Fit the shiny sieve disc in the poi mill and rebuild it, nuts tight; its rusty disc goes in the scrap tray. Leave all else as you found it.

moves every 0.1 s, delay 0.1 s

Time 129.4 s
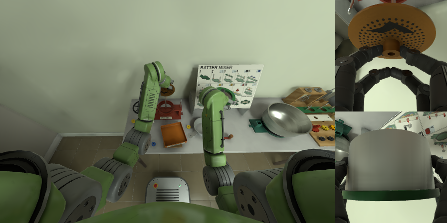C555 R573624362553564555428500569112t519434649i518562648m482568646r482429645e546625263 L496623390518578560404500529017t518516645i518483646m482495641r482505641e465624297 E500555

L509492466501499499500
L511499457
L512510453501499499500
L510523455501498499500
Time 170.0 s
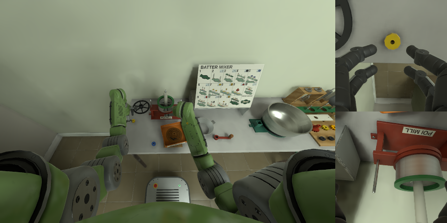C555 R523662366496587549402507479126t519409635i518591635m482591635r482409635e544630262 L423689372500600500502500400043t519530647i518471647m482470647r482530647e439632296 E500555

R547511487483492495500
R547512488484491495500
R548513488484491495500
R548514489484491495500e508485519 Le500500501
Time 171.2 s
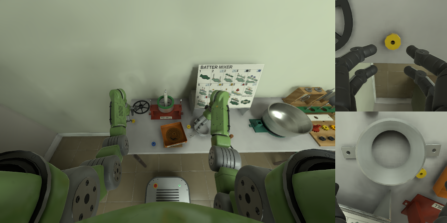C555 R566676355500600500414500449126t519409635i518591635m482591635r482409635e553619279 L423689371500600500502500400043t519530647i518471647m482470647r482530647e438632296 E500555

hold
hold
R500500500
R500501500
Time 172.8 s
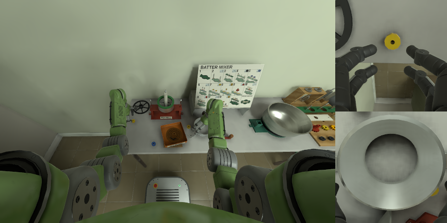C555 R566694355500600500414500449126t519409635i518591635m482591635r482409635e553626279 L423689371500600500502500400043t519530647i518471647m482470647r482530647e438632296 E500555

hold
Rt500502502i500498502m500497502r500502502
Rt500508506i500492506m500491506r500508506
Rt500511508i500489508m500488508r500511508
Rt500512508i500488508m500489508r500512508
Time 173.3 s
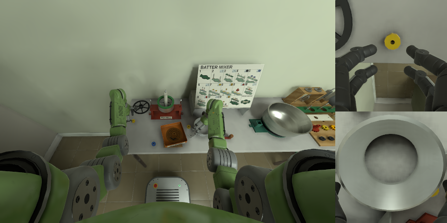C555 R566693355500600500414500449126t519415640i518585640m482585640r482414639e553626279 L423689372500600500502500400043t519530647i518471647m482470647r482530647e438632296 E500555

Rt500511506i500488507m500490507r500512507
Rt500504502i500499501m500489505r500512505
Rt500504501i500487505m500488504r500511504
Rt500513504i500471508m500473507r500524507
Rt500523506i500458509m500461508r500537508
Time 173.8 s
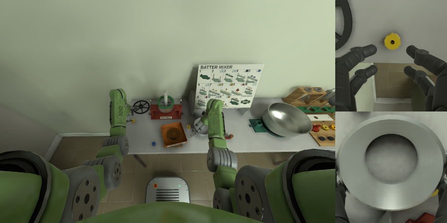C555 R566693356500600500414500449126t519421643i518579643m482579644r482421643e553626279 L423689372500600500502500400043t519530647i518471647m482470647r482530647e439632296 E500555

Ri500461508m500464508
Ri500464508r500538509
R501497499i500464508
R500493499r500537508
R500489499
R500487499
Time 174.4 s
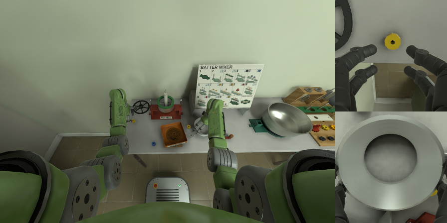C555 R566691355500600500414500449126t519421643i518578644m482577644r482421643e553625279 L423689371500600500502500400043t519530647i518471647m482470647r482530647e438632296 E500555

R500487499
R500490499
R500494499
hold
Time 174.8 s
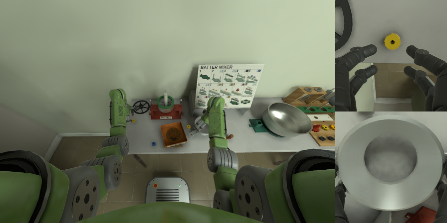C555 R566687355500600500414500449126t519421643i518577644m482577644r482421643e553624279 L423689371500600500502500400043t519530647i518471647m482470647r482530647e438632296 E500555

hold
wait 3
R499498500t499523507m500467508
hold
R500499499
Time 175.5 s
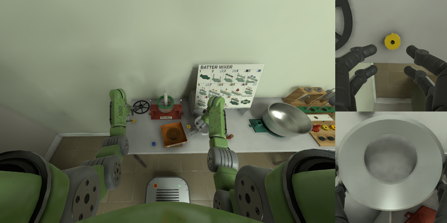C555 R566687356500600500414500449126t519421643i518578644m482577644r482422643e553624279 L423689371500600500502500400043t519530647i518471647m482470647r482530647e438632296 E500555

hold
hold
R498494500
R495487501501501501500
R491476503501503501500
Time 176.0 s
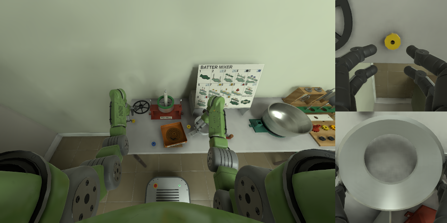C555 R565685356499600500414500450126t519421643i518578644m482577644r482422643e552623279 L423689371500600500502500400043t519530647i518471647m482470647r482530647e438632296 E500555

R486467505500505501500
R481460508500506502500
R477456511501506502500e496479513 Le500500502
R475454513501507502500t499524507i500465508m500468508
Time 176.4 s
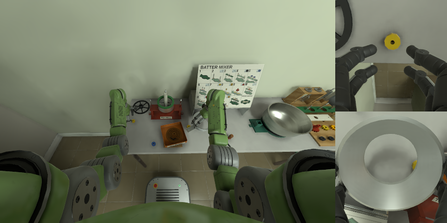C555 R559671359498600501410498456126t519421643i518578644m482577644r482422643e551617282 L423689371500600500502500400043t519530647i518471647m482470647r482530647e438632296 E500555

R473456513500507502500
R472457515500506501500
R471459515500506501500
R469460516500507501500
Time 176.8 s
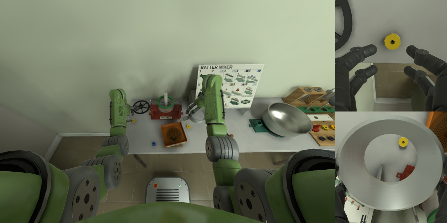C555 R545650367496600502406497467126t519421643i518578644m482577644r482422643e547607290 L423689371500600500502500400043t519530647i518471647m482470647r482530647e438632296 E500555

R467461517499507500500
R466463517499507500500
R465464517500507500500e484469524 Le500500502
R464466517500506500500e483466523 Le500501502
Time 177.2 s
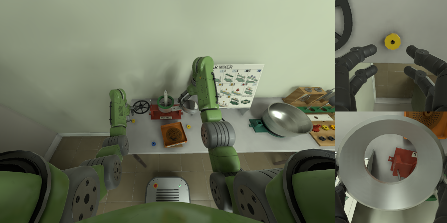C555 R530634375497600501403497478126t519421643i518578644m482577644r482422643e541595300 L423689371500600500502500400043t519530647i518471647m482470647r482530647e439632295 E500555

R463467518500506500500
R461469518500507499500
R460470518500507499500
R459474519500506500500
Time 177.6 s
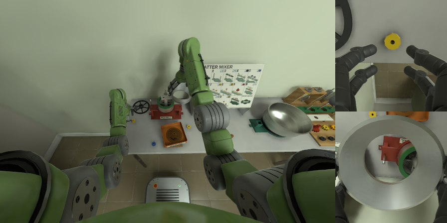C555 R514622382498600500401498486126t519421643i518578644m482577644r482422643e531581311 L423689371500600500502500400043t519530647i518471647m482470647r482530647e439632295 E500555

R459479519500506500500t500525507i500465508
R464489516500506499500
R471500512500505500500
R483516507501503500500
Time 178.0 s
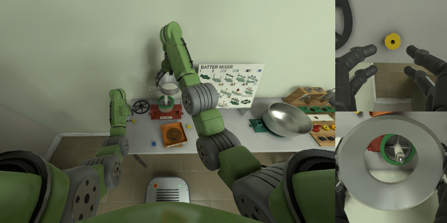C555 R496616390500600498400500497126t519422643i518578644m482577644r482422643e522573320 L423689371500600500502500400043t519530647i518471647m482470647r482530647e439633295 E500555

R494528502
R500536499501501501500
R502538499
R503538498
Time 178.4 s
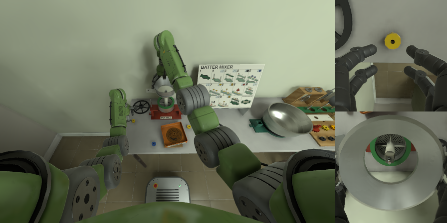C555 R494630392500600499400500499126t519422643i518578644m482577644r482422643e520584321 L423689371500600500502500400043t519530647i518471647m482470647r482530647e439633295 E500555

R502535498
R501525498
R501515498
R501506498
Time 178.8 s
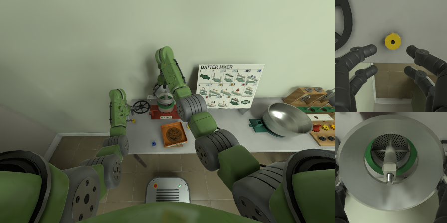C555 R494642392500600499400500498126t519422643i518578644m482577644r482422643e521592320 L423689371500600500502500400043t519530647i518471647m482470647r482530647e439633295 E500555

hold
hold
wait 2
R502498498 L501499499
R503498497
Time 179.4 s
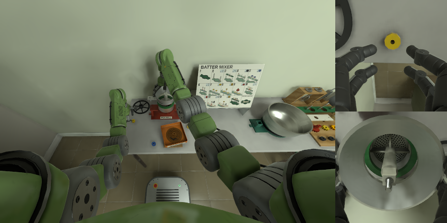C555 R494643392500600499400500498126t519422643i518578644m482577644r482422643e521592320 L423689371500600500502500400043t519530647i518471647m482470647r482530647e439632295 E500555

R503498497
Rt499526507m500469507
hold
hold
R501499498
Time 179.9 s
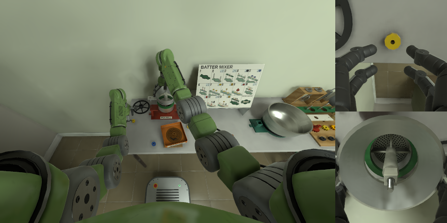C555 R494643392500600499400500498126t519422644i518578643m482578643r482422643e521592320 L423689371500600500502500400043t519530647i518471647m482470647r482530647e439632295 E500555

R501501498
R501503498
R502504498
R502503498
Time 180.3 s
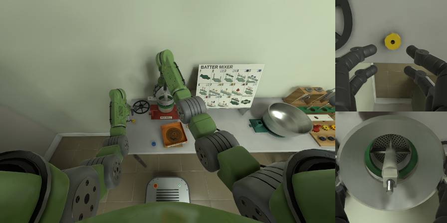C555 R494644392500600499400500498126t519422644i518578643m482578643r482423644e521593320 L423689371500600500502500400043t519530647i518471647m482470647r482530647e439632295 E500555

R502503498
R501504498
R501504498
R501504498
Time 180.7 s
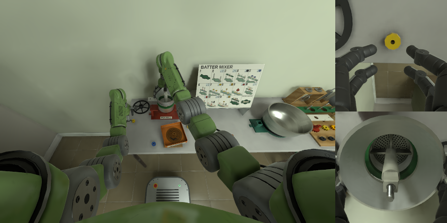C555 R494647392500600499400500498126t519422644i518578643m482578643r482423643e521594320 L423689371500600500502500400043t519530647i518471647m482470647r482530647e439632295 E500555

R501504498
R501504498
R501504498
R501504498
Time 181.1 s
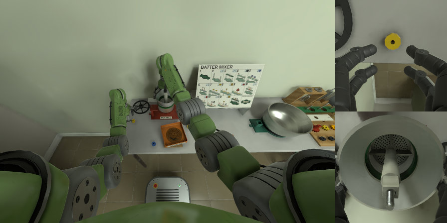C555 R494649392500600499400500498126t519422644i518578643m482578643r482422643e521595319 L423689371500600500502500400043t519530647i518471647m482470647r482530647e439632295 E500555

R501504497m500468508r500535508
R502505497
R502506498
R501499499500500500500
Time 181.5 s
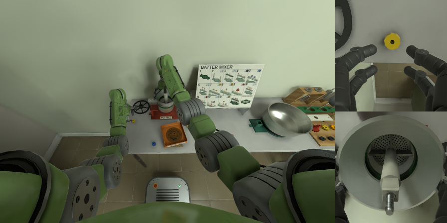C555 R494650392500600500400500498126t519422643i518578643m482578643r482422643e521595320 L423689372500600500502500400043t519530647i518471647m482470647r482530647e439633296 E500555

R501499498
hold
hold
hold
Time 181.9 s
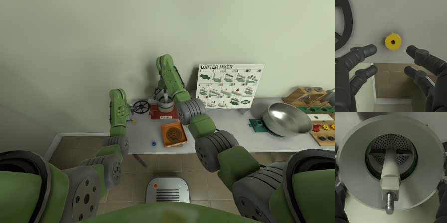C555 R494649392500600500400500498126t519422643i518578643m482578643r482422643e521595319 L423689371500600500502500400043t519530647i518471647m482470647r482530647e439632295 E500555

hold
hold
R502498498
R502497498
R501495498
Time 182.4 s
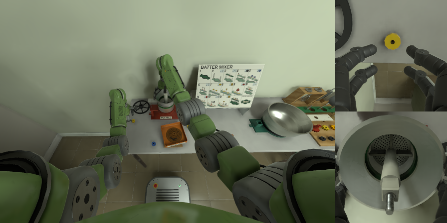C555 R494649392500600500400500498126t519422644i518578643m482578643r482423644e521596319 L423689371500600500502500400043t519530647i518471647m482470647r482530647e439632295 E500555

R501494498
hold
hold
Rt499527507r500534508
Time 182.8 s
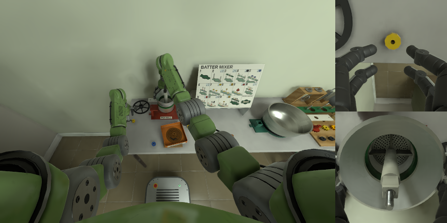C555 R494648392500600500400500498126t519422644i518578643m482578643r482422644e521595319 L423689371500600500502500400043t519530647i518471647m482470647r482530647e439633295 E500555

hold
hold
R502499498499500500500
R502501498
R502502498
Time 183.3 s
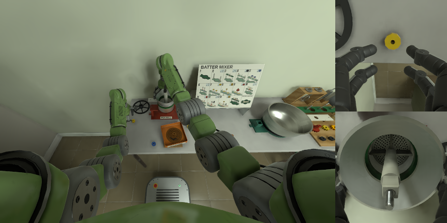C555 R494648392500600499400500498126t519422644i518578643m482578643r482423644e521595320 L423689371500600500502500400043t519530647i518471647m482470647r482530647e439632295 E500555

R502503498
R502503498
R501503498
R501503498
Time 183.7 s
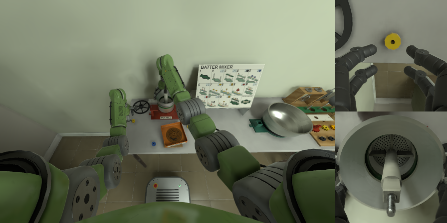C555 R495650392500600499400500498126t519422644i518578643m482578643r482423644e521595320 L423689371500600500502500400043t519530647i518471647m482470647r482530647e439633295 E500555

R501502498
hold
hold
Rt500513504i500482506m500484505r500516505
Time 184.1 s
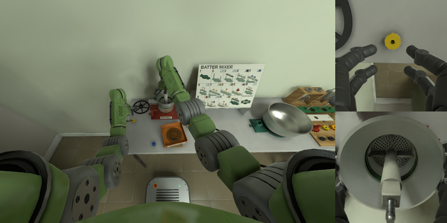C555 R494651392500600499400500498126t519420643i518582642m482581642r482419642e521596320 L423689371500600500502500400043t519530647i518471647m482470647r482530647e439632295 E500555

Rt500499500i500500501m500500501r500500501
Ri500501500m500501500r500499500
Rt500498499i500501499m500501499r500499499
Rt500499499i500500499m500500499r500500499
Rt500498498i500501498m500501498r500499498
Rt500490492i500509493m500510493r500490493
Rt500489492i500513491m500515491r500485490
Rt500492494i500509494m500511493r500489493
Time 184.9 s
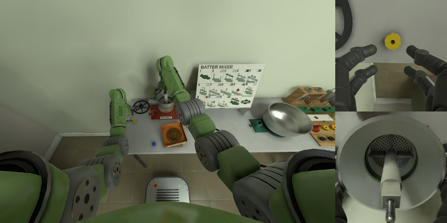C555 R495651392500600499400500498126t519414638i518585639m482585639r482415639e521596320 L423689371500600500502500400043t519530647i518471647m482470647r482530647e439632295 E500555

Rt500497499i500503499m500504498r500496498
R502497498i500500501m500498501r500501501
R502491498r500501501
R501483498
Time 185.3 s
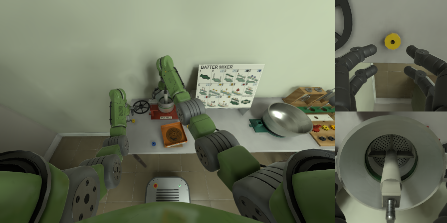C555 R495650392500600499400500498126t519409635i518592635m482592635r482409635e521595320 L423689371500600500502500400043t519530647i518471647m482470647r482530647e439632295 E500555

R501475498
R502469497500501500500t500506504i500492505m500495504r500505504
R502467498500503500500t500512508i500487509m500490508r500511508
R505466496500507500500t500512508i500486509m500489508r500512508
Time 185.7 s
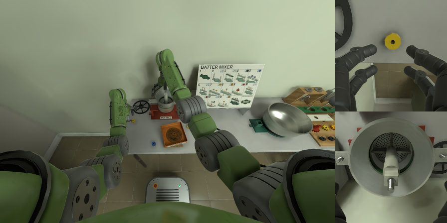C555 R495640392500600499400500500126t519411637i518589638m482589637r482411637e521589320 L423689371500600500502500400043t519530647i518471647m482470647r482530647e439632295 E500555

R509464492500512501500t500510507i500487508m500488508r500513508
R517468486499516501500t500509505i500486504m500486506r500513505e510486494 Le500499503
R526475480499518501500t500508503i500487502m500487504r500512503e516486485 Le500500502
R533486474499519501500t500508502i500489501m500488502r500510502e520495479 Le501500502
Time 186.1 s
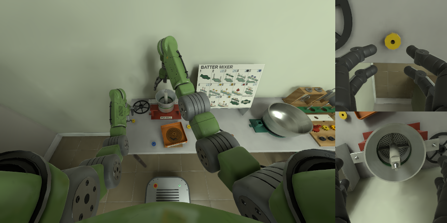C555 R501624387498600499403499523126t519426646i518569647m482572646r482428646e526584316 L423689371500600500502500400043t519530647i518471647m482470647r482530647e439633295 E500555

R536498471499519501500t500506500i500489500m500489500r500511500e521508477
R536509472499518500500t500505500i500489500m500489500r500512500e521512475 Le500499502
R534517473499518500500t500506500i500489500m500489500r500512500e519513474
R532523474498519500500t500510500i500489500m500489500r500512500e518517475
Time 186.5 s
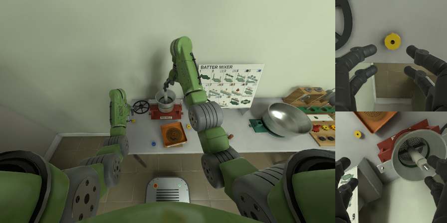C555 R514626377497600500411497546109t519433647i518558647m482560647r482441647e534589304 L423689371500600500502500400043t519530647i518471647m482470647r482530647e439633296 E500555

R530527476498519500500t500510500i500489500m500489500r500512500e516519477
R528531478498518500500t500509500i500489500m500489500r500512500e514520477
R526532480499518499500t500508500i500489500m500489500r500512500e512525480 Le500499502
R525534481499518499500t500509500i500488500m500488500r500512500e510529482 Le500497502
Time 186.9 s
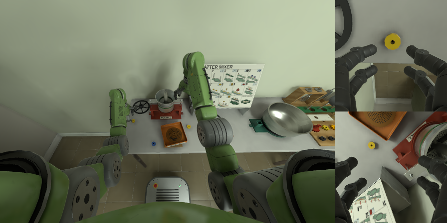C555 R528639366497600499430498571082t519446647i518544647m482546647r482456647e541599293 L423689371500600500502500400043t519530647i518471647m482470647r482530647e439633296 E500555

R523536483499518499500t500509500i500488500m500488500r500512500e509530483 Le500497501
R520538485499519499500t500510500i500489500m500488500r500511500e508530485 Le500498500
R518539487499519499500t500510500i500495500m500495500r500505500e506529487 Le500498501
R516541490500518499500t500509500i500496500m500495500r500504500e505528488 Le500497502
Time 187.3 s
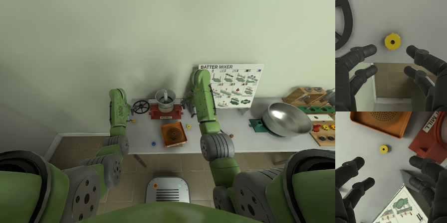C555 R537656360497600499453500588058t519458647i518531647m482533647r482468647e544612286 L423689371500600500502500400043t519530647i518471647m482470647r482530647e439632296 E500555

R514542492500518499500t500511500m500497500
R512542494500518499500t500502499i500494499m500494499r500506499
R511543496500518499500t500510498i500484496m500483496r500517496
R509540498501517499500t500504500i500501500m500499500r500501500
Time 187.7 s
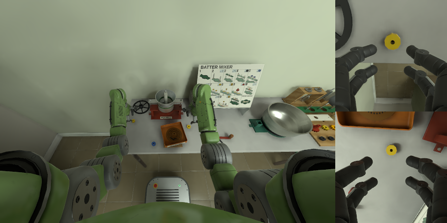C555 R542676358499600499479501598044t519466646i518526646m482527646r482474646e546624282 L423689372500600500502500400043t519530647i518471647m482470647r482530647e439632296 E500555

R507535500501515499500t500508499i500494499m500493499r500506499
R505527500501512499500t500500501i500509502m500508502r500491502
R503517500500507499500r500494501
R501509500500504500500i500506501
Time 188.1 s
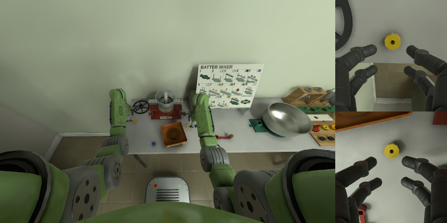C555 R545688358500600499497501600040t519471647i518527646m482527646r482473646e547629281 L423689371500600500502500400043t519530647i518471647m482470647r482530647e439632296 E500555

hold
R500500498501500500500
hold
hold
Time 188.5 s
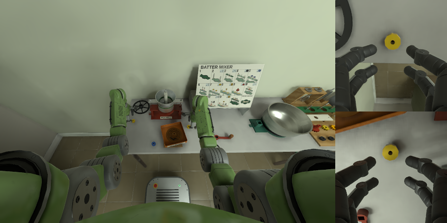C555 R545689358500600500498500600043t519470647i518529647m482529647r482471646e547630281 L423689371500600500502500400043t519530647i518471647m482470647r482530647e439632296 E500555

hold
hold
R500499500
hold
hold
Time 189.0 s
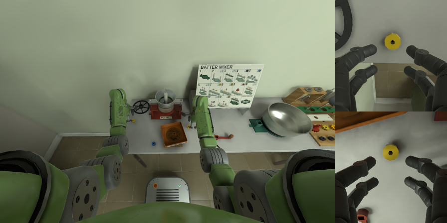C555 R544689359500600500498500600043t519470647i518529647m482529647r482471646e547630281 L423689372500600500502500400043t519530647i518471647m482470647r482530647e439632296 E500555

R500500499
hold
R500500499 L500500499
R500503499 L500505498500499500500
R500506499500501500500 L500511497500497500500
R500512498 L500517497500496500500
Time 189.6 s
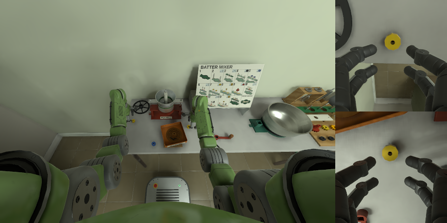C555 R544691359500600500499500600043t519470647i518529647m482529647r482471646e547630281 L423692371500600500504500400043t519530647i518471647m482470647r482530647e439633295 E500555

R500517498500501500500 L500521498500497500500
R500518498 L500518498
R500515499500501500500 L501513498501499500500t500497500i500503500m500503500r500497500
R500512498 L501507498t500492500i500508500m500509500r500492500
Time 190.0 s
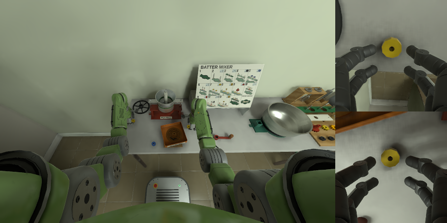C555 R544698358500600499500501600043t519470647i518529647m482529647r482471646e547632281 L423700371500600500507500400042t519529647i518471647m482470647r482529647e439633295 E500555

R500508498 Lt500488500i500512500m500512500r500488500
Lt500488500i500512500m500512500r500488500
R500500499 Lt500498499i500503499m500504499r500497499
Rt500503500i500497500m500497500r500503500 Lt500495497i500510496m500508497r500493497
